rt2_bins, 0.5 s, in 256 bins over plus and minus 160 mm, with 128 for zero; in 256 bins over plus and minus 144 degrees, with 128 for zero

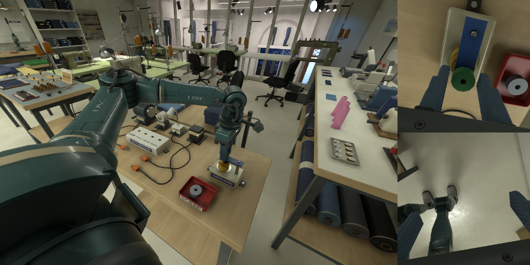R 378 -332 181, 0 0 -100, 0 -100 0, 110. L 466 263 116, -1 1 -100, -99 -17 1, 36. Base. Head 42 35. Camera 95 59 498, 61 55 -57, 67 -74 0

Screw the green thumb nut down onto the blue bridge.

0 128 128 128 128 128 128 0 128 128 128 128 128 128 251 128 128 128 128 128
